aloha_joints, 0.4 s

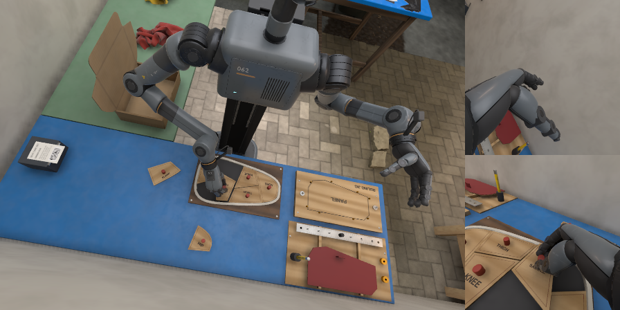R joints 5 52 -63 126 -5 -45 85, 387 -39 56, -5 42 -91, 99 12 0, 9, tips 16 33 124, 24 58 126, 6 59 124, -13 41 61. L joints -27 20 60 136 -102 52 -117, 394 426 460, 85 -52 -11, -52 -85 2, 96, tips 17 13 122, 29 -106 123, 6 -107 125, -18 -107 121. Torso joints 770. Base. Camera 625 -86 992, -39 6 -92, -16 98 13
[-0.469, 0.341, 1.043, 2.381, -1.775, 0.907, -2.045, 1.00, 0.017, 0.013, 0.122, 0.029, -0.106, 0.123, 0.006, -0.107, 0.125, -0.018, -0.107, 0.121, 0.091, 0.916, -1.091, 2.205, -0.079, -0.793, 1.488, 0.09, 0.016, 0.033, 0.124, 0.024, 0.058, 0.126, 0.006, 0.059, 0.124, -0.013, 0.041, 0.061, 0.770, 0.000, 0.000, 0.000]

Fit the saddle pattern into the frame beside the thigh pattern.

[-0.469, 0.340, 1.043, 2.382, -1.775, 0.907, -2.045, 1.00, 0.017, 0.013, 0.122, 0.029, -0.106, 0.124, 0.006, -0.107, 0.125, -0.018, -0.107, 0.121, 0.072, 0.924, -1.065, 2.181, -0.038, -0.702, 1.508, 0.00, 0.017, 0.041, 0.122, 0.024, 0.052, 0.124, 0.006, 0.058, 0.124, -0.013, 0.041, 0.061, 0.770, 0.000, 0.000, 0.000]
